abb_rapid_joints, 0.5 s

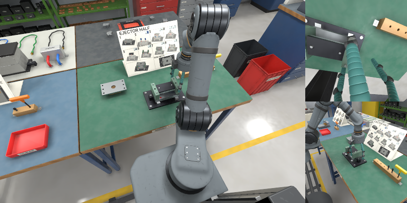R joints 25 -2 26 113 -12 47 -95, 519 -200 98, 2 0 -100, 86 -51 2, 112. Torso joints 775. Base. Camera 9 146 748, 54 -18 -82, -31 -95 0
MoveAbsJ [25.5,-2.4,26.0,112.6,-11.6,47.0,-95.3], vmax, fine, tool0;
g_MoveTo 112.1;
Set_torso [775.3];
Set_base [0.0,0.0,0.0];

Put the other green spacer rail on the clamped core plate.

MoveAbsJ [25.5,-2.3,26.8,113.5,-10.8,45.2,-95.2], vmax, fine, tool0;
g_MoveTo 123.3;
